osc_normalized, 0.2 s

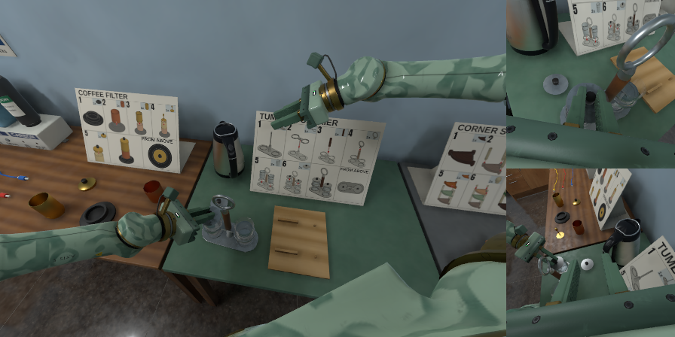R 503 -260 1140, 46 68 -57, 83 -56 0, 33. L 448 -29 915, 28 -78 -56, -94 -34 -1, 14. Base. Camera 111 -30 1465, 61 -25 -75, -38 -92 0

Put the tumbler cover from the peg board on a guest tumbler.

[0.000, 0.000, 0.000, 0.000, 0.000, 0.000, 0.40, 0.032, -0.005, -0.047, 0.000, 0.002, 0.005, 0.99, 0.000, 0.000, 0.000]
